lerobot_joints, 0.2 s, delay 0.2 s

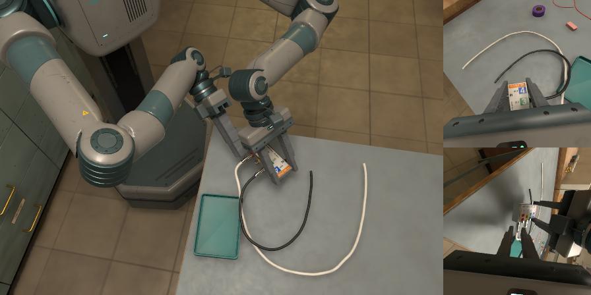R joints 86 8 -108 125 -151 110 30, 580 15 64, 83 -7 -56, 56 -2 83, 21. L joints 74 24 -78 107 -137 91 75, 700 59 57, 57 -2 -82, -4 -100 0, 49. Torso joints 664. Camera 908 -298 911, -38 30 -88, 66 75 -3
{"right_j1.pos": 86.4, "right_j2.pos": 7.8, "right_j3.pos": -108.0, "right_j4.pos": 125.5, "right_j5.pos": -150.6, "right_j6.pos": 109.8, "right_j7.pos": 30.1, "right_grip.pos": 16, "left_j1.pos": 74.1, "left_j2.pos": 24.5, "left_j3.pos": -78.2, "left_j4.pos": 107.3, "left_j5.pos": -137.0, "left_j6.pos": 90.7, "left_j7.pos": 75.0, "left_grip.pos": 39, "t1.pos": 664.5}

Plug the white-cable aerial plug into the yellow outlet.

{"right_j1.pos": 88.6, "right_j2.pos": 7.6, "right_j3.pos": -111.6, "right_j4.pos": 122.7, "right_j5.pos": -150.1, "right_j6.pos": 104.9, "right_j7.pos": 31.9, "right_grip.pos": 16, "left_j1.pos": 74.1, "left_j2.pos": 24.5, "left_j3.pos": -78.1, "left_j4.pos": 107.2, "left_j5.pos": -136.8, "left_j6.pos": 90.6, "left_j7.pos": 74.9, "left_grip.pos": 31, "t1.pos": 664.5}
